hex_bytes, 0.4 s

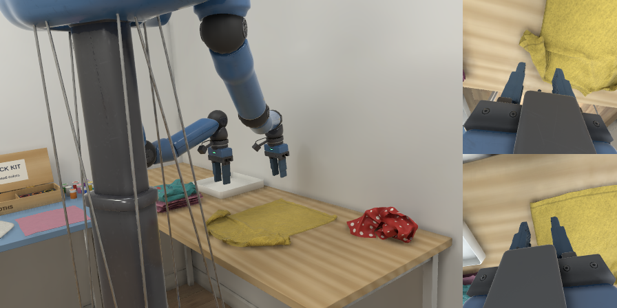R 162 440 1682, 8 99 6, 58 0 -81, 36. L -65 416 1552, 0 100 0, 59 0 -81, 47. Base. Camera 1368, -1 20 98, 100 7 0

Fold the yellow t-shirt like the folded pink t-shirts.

7D08059BE8008008009D77FD7F69BE800800800810800800800
